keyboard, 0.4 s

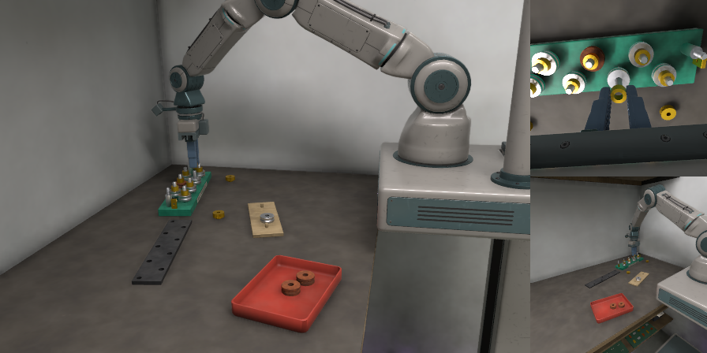R -202 368 1284, 1 100 0, 6 0 100, 18. Base. Camera 1252, -1 31 95, 100 3 0

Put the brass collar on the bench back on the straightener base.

> f2 x6
